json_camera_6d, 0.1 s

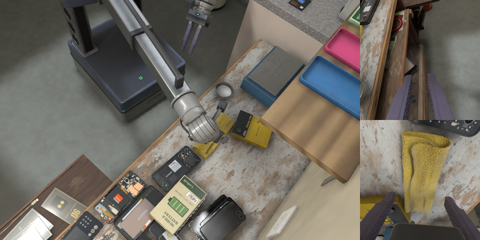R 119 39 1049, 25 6 97, -78 -58 24, 79. L 27 -262 1156, -35 89 30, -80 -45 40, 24. Camera 1740, 7 -46 -88
{"right": {"position": [0.119, 0.039, 1.049], "rotation": [-0.574, 0.814, 0.094, -0.781, -0.578, 0.237], "gripper": 0.079}, "left": {"position": [0.027, -0.262, 1.156], "rotation": [-0.487, 0.103, -0.867, -0.800, -0.450, 0.396], "gripper": 0.024}}

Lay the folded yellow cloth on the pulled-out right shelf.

{"right": {"position": [0.119, 0.046, 1.064], "rotation": [-0.605, 0.794, -0.058, -0.781, -0.577, 0.238], "gripper": 0.079}, "left": {"position": [0.027, -0.262, 1.156], "rotation": [-0.488, 0.104, -0.866, -0.800, -0.451, 0.397], "gripper": 0.024}}
